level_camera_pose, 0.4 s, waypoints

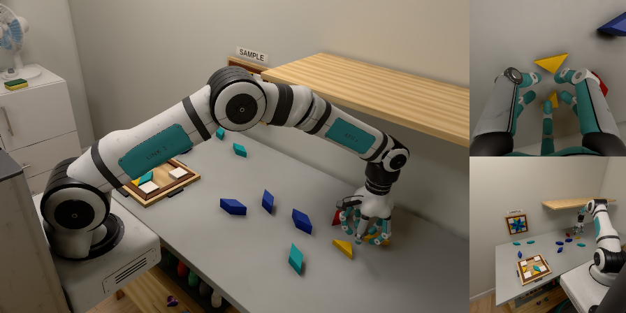R 372 660 700, -1 100 0, 55 1 84, 47, tips 0 -31 147, 30 -10 146, 19 26 146, -18 25 146, -29 -10 147. Base. Camera 722, 2 52 85, 100 -4 0
R593665425499600500555501584047t500500500i500500500m500500500r500500500l500500500 B500500500

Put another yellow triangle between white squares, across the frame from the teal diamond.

R607667433500600500564500577047
